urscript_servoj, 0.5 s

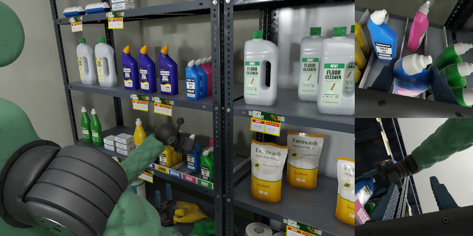R joints 29 16 -58 70 33 103 31, 713 -46 -1, 0 0 100, -97 26 0, 55. L joints 36 -1 -36 101 2 -79 23, 875 -129 130, 77 -25 -59, -31 -95 0, 54. Torso joints 694. Base. Camera -236 -583 642, 86 41 -29, 41 -91 -6
servoj([0.5116, 0.2791, -1.0067, 1.2295, 0.5833, 1.8060, 0.5466]) # right
rq_move(127) # right
servoj([0.6339, -0.0090, -0.6284, 1.7572, 0.0281, -1.3776, 0.4046]) # left
rq_move(129) # left
set_torso([0.694])
set_base([0.000, 0.000, 0.0000])

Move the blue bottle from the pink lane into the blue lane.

servoj([0.5117, 0.2786, -1.0068, 1.2284, 0.5832, 1.8062, 0.5467]) # right
servoj([0.6550, 0.0112, -0.5990, 1.7351, 0.0665, -1.3621, 0.3797]) # left
rq_move(150) # left
set_base([0.000, 0.000, -0.0001])
